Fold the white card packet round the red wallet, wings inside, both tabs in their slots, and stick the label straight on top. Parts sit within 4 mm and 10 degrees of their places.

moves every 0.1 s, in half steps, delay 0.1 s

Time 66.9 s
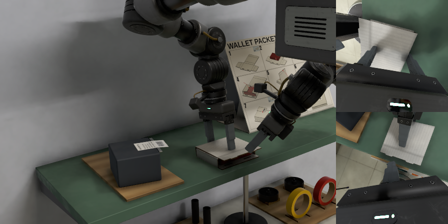C518 R548613513444579526542500591000e622571564 L534620538510598485447518583080e488521514

R484512526
R482516528
R486524520
R494530508
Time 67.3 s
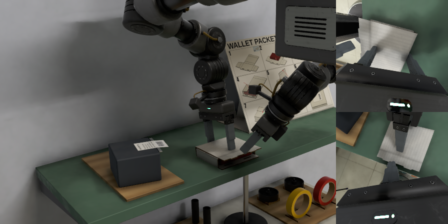C518 R545616519444579526542500591000e623570566 L534620538510598485447518583080e488521514

R498532502
R500530502
R498526504 L500504500
R496526508 L500502502
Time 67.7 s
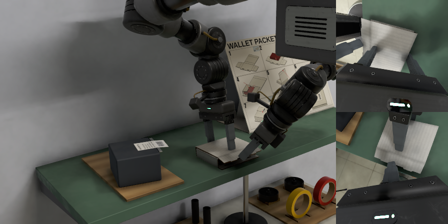C518 R545621519444578526542500591000e620567568 L534620538510598485447518583081e488521514

R494522510 L500500502
R494518510 L498498502
R496512508
L498500502
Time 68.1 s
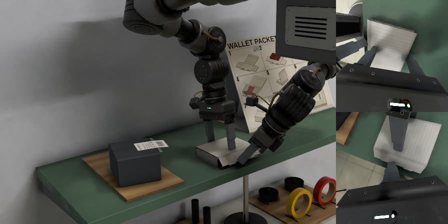C518 R544623520444578526542500591000e618565568 L534620538510598485446518583080e488521514

hold
hold
hold
R496506506
R494506510 L500502500
